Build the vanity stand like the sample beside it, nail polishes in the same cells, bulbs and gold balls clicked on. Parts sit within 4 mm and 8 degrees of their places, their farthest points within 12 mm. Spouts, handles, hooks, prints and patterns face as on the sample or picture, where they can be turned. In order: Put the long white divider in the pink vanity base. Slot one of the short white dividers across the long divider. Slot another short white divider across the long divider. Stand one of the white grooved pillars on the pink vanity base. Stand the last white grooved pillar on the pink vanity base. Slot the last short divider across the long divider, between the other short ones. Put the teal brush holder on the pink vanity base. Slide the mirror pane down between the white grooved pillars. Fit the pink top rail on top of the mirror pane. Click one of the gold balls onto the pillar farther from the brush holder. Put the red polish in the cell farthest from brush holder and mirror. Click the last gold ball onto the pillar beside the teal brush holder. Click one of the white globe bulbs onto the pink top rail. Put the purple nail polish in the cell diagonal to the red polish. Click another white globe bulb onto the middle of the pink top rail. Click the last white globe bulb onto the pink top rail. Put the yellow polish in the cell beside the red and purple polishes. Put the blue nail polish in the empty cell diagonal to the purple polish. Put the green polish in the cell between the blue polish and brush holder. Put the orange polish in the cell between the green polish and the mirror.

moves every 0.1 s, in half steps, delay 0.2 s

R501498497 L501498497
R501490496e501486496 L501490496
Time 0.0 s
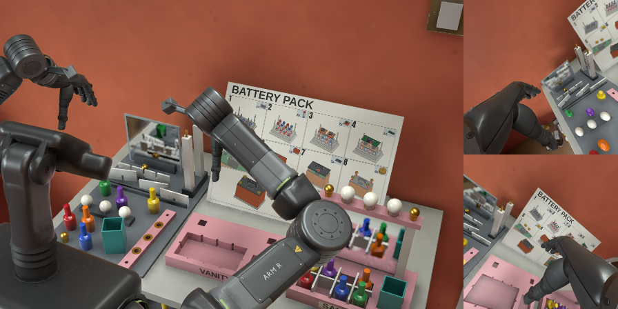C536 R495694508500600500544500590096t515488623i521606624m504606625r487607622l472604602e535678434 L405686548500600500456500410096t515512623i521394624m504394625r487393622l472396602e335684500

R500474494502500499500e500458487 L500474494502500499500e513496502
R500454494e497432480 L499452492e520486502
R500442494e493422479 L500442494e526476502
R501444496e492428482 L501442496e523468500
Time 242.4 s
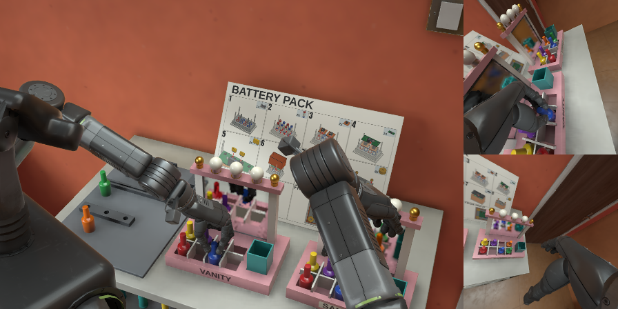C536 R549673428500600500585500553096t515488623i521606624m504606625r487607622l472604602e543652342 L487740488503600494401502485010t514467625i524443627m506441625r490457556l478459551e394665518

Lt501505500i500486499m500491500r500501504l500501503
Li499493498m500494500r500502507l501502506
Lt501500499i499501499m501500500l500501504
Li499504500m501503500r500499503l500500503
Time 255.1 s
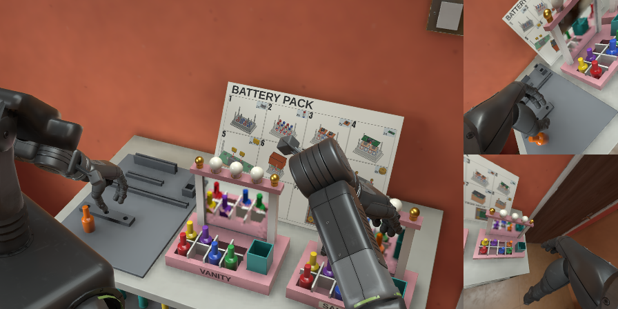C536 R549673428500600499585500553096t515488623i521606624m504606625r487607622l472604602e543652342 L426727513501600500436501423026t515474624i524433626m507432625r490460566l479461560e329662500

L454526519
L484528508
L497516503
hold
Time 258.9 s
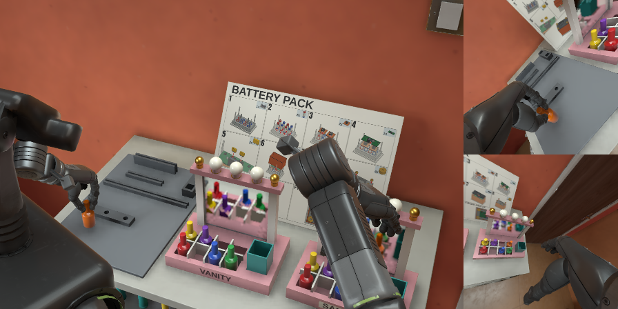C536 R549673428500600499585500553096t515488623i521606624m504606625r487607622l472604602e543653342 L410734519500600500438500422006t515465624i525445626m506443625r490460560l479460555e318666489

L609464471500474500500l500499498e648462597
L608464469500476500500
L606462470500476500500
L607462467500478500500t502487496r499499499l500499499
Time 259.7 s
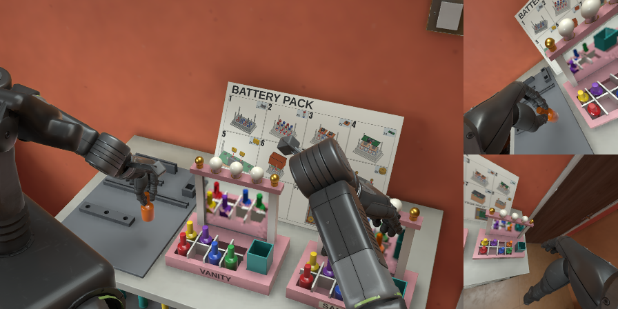C536 R549673428500600499585500553096t515488623i521606624m504606625r487607622l472604602e543653342 L451719508500600500469500405006t514465624i525445626m506442625r490458556l478459551e373654518

L607480467500478500500t502488496r500499500
L607490467499478498500t502487496i497508497m500506497
L607502467501476497500e625510457
L604516469502472499500e619516448
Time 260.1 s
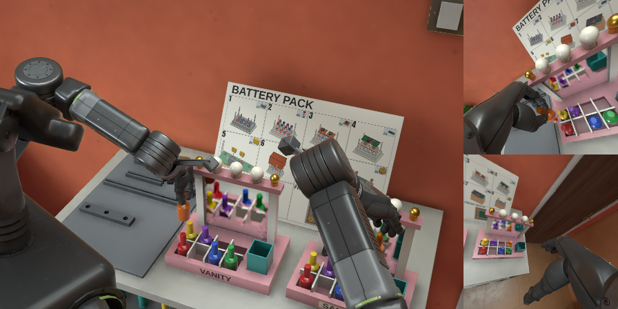C536 R549673428500600499585500553096t515488623i521606624m504606625r487607622l472604602e543653342 L473714502500600500485500401006t514465624i525445626m506442625r490457556l478458551e401650515

L594542472500470500500e611534443
L577560478499470498500e596544442
L546562487501478497500
L519552495501488497500
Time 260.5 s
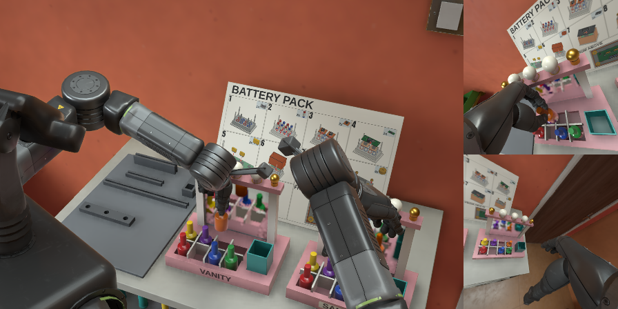C536 R549673428500600499585500553096t515488623i521606624m504606625r487607622l472604602e543653342 L494718496499600500504500400006t514465624i524445626m506442625r490457556l478458551e426654505

L503530501
hold
hold
L497496499500500500500
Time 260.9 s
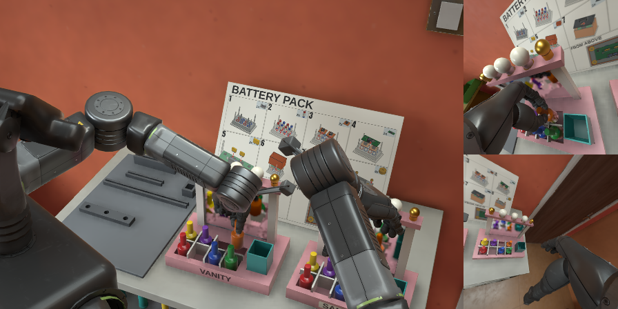C536 R549673428500600499585500553096t515488623i521606624m504606625r487607622l472604602e543652342 L501729494500600500515500401006t514465624i524445626m506442625r490457556l478458551e434661499

hold
L497506499502500499500
L496520499504500494500
L495534498504500494500
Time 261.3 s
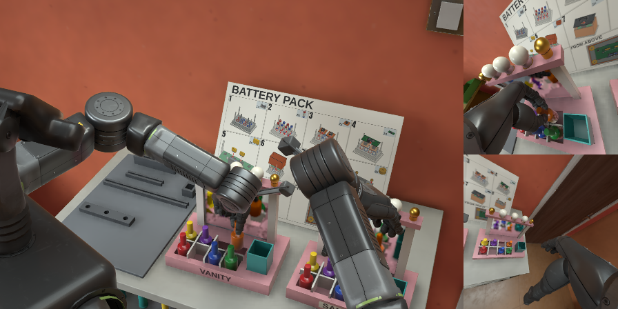C536 R549673428500600499585500553096t515488623i521606624m504606625r487607622l472604602e543653342 L501729494500600500515500401006t514465624i524445626m506442625r490457556l478458551e434661499

L496542499
L496540499t501493498i499504499m500503499
L498530501t501500500i500501500m500501500
L497518499t500501500i500499500m500499500
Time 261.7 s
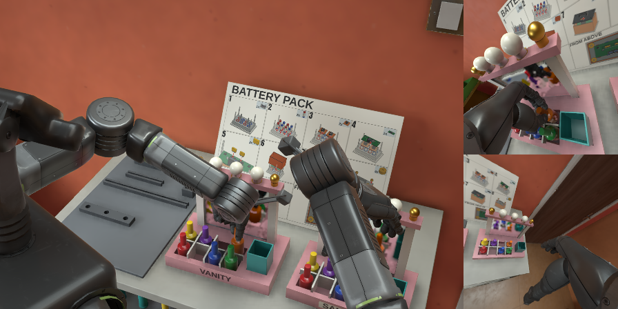C536 R549673428500600499585500553096t515488623i521606624m504606625r487607622l472604602e543653342 L501735494503600502515502401006t514465624i524445626m506442625r490457556l478458551e435665499

L497506499t500501500i500499500m500498500
Lt500502500i500498500m500497500
Lt500503500i499497500m500497500
Lt500506500i500489500m500493500r500501504l500501503
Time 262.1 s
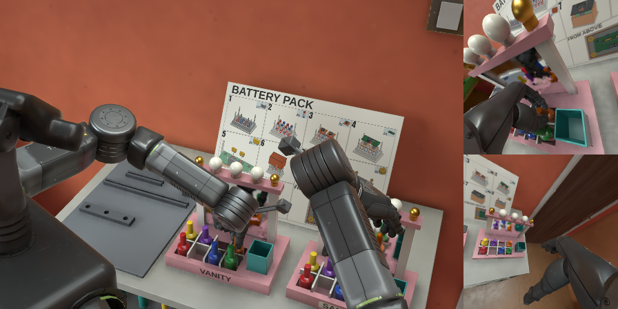C536 R549673428500600499585500553096t515488623i521606624m504606625r487607622l472604602e543653342 L501740494503600503515502401009t514467625i524443626m506441625r490457556l478458551e435668499

Lt501504500i500490499
Li500495499m500496500r500502507l501502506
L496498499m500500501r500500504l500501503
L494498500m500501500r500499503
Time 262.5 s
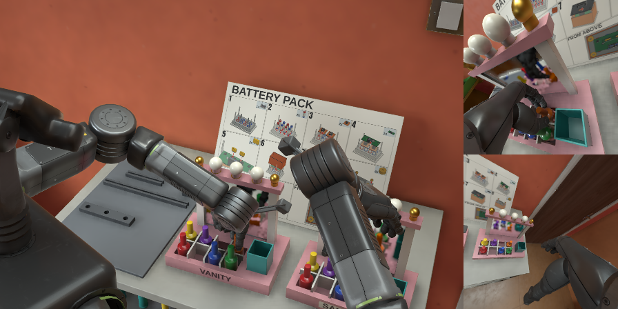C536 R549673428500600499585500553096t515488623i521606624m504606625r487607622l472604602e543653342 L501740494503600502515502401022t514472625i524435626m506435625r490458559l478459553e435668499

Li500501500r500500502l500500502
hold
hold
L498494501r500501501l501500502
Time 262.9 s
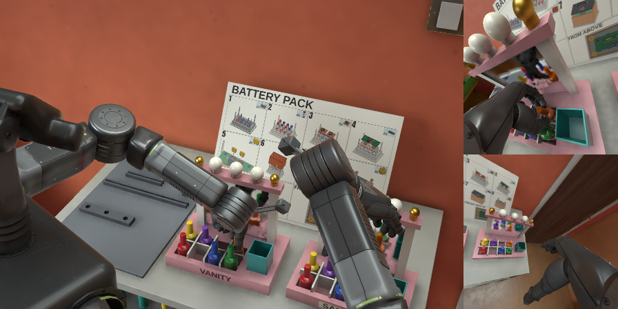C536 R549673428500600499585500553096t515488623i521606624m504606625r487607622l472604602e543653342 L500740494503600502515502401022t515472625i524434625m506435625r490458564l478461557e434668499

L498488501
L498476501r500501501
L497462497t500502500i500497500m500497500e499474503
L490442491t500508500i500492500m500492500r500500501e494462506
L481428482t500513500i500487500m500487500e490456508
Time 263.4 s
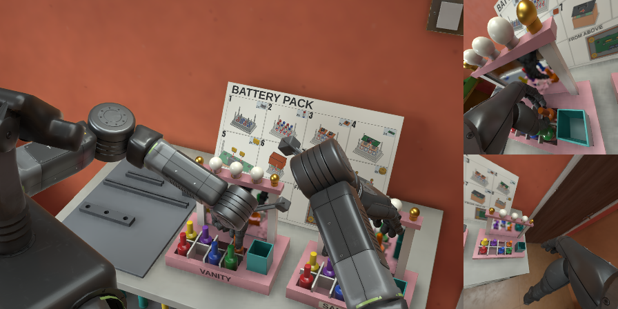C536 R549673428500600499585500553096t515488623i521606624m504606625r487607622l472604602e543653342 L500739494503600502515502401022t515472625i524435625m506435625r490460565l479461559e434667499

L464426466i500489500m500489500e488460509
L452430449e484458510
L443440444e492446501
L445442443e495432493
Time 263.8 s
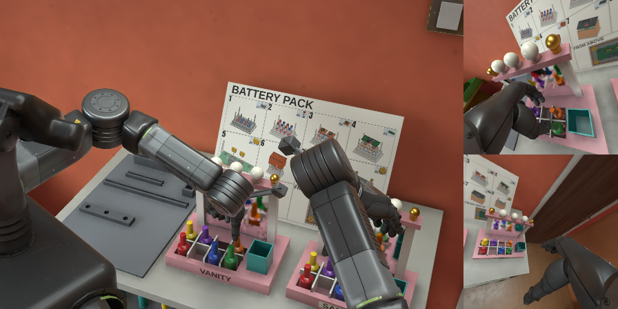C536 R549673428500600500585500553096t515488623i521606624m504606625r487607622l472604602e543652342 L497725490503600503515502401045t515483625i524423625m506423625r490460566l479461560e432659501

L456454454e498432488
L469468467e500456489
L481484483e499480496
L492494495
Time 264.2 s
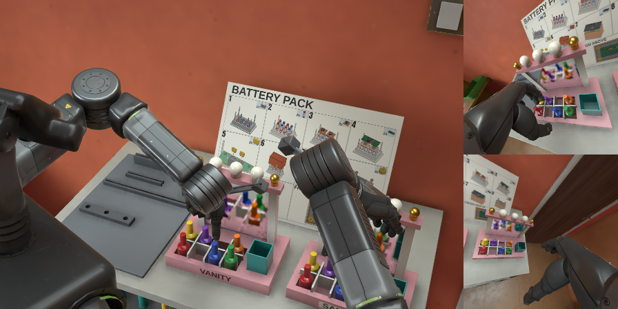C536 R549673428500600499585500553096t515488623i521606624m504606625r487607622l472604602e543652342 L487714479503600503515502401050t515485625i524421625m506421625r490460566l479461560e430647501

hold
hold
hold
hold
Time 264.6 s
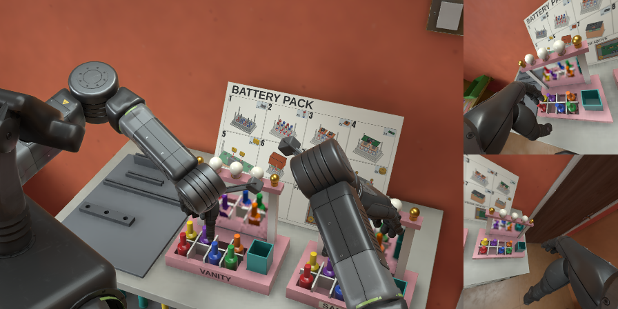C536 R549673428500600499585501553096t515488623i521606624m504606625r487607622l472604602e543653343 L485712477503600503515502401050t515485625i524421625m506420625r490460566l479461560e430645500

hold
hold
hold
hold
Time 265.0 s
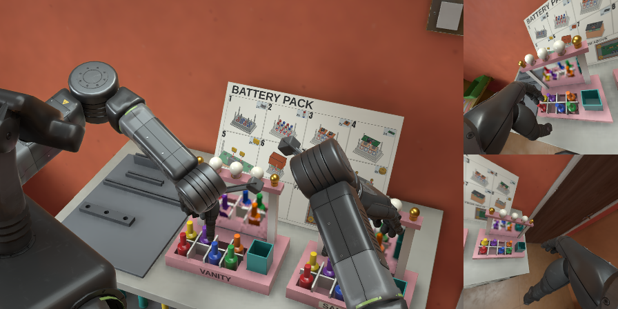C536 R549673428500600500585500553096t515488623i521606624m504606625r487607622l472604602e543653342 L485712477503600503515502401050t515485625i524421625m506420625r490460566l479461560e430645500

hold
hold
hold
hold
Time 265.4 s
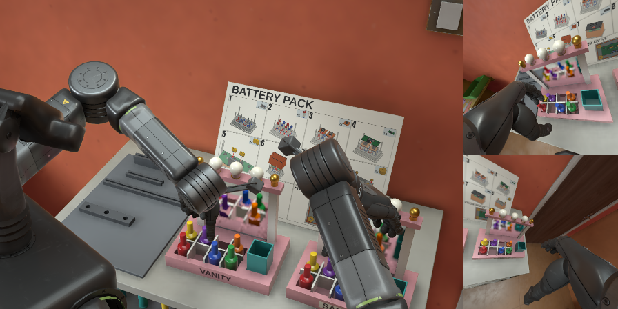C536 R549673428500600499585500553096t515488623i521606624m504606625r487607622l472604602e543653342 L485712477503600502515502401050t515485625i524421625m506420625r490460566l479461560e430645500

hold
hold
hold
hold
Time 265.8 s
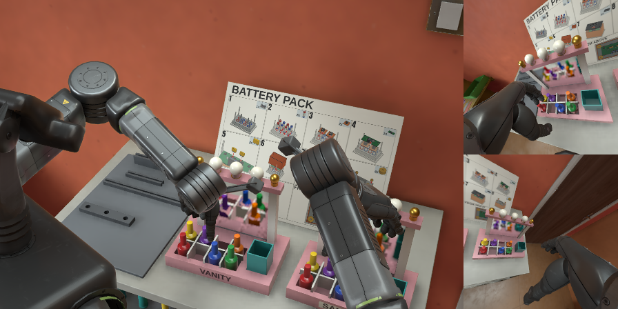C536 R549673428500600499585500553096t515488623i521606624m504606625r487607622l472604602e543653342 L485712477503600502515502401050t515485625i524421625m506420625r490460566l479461560e430645500

done
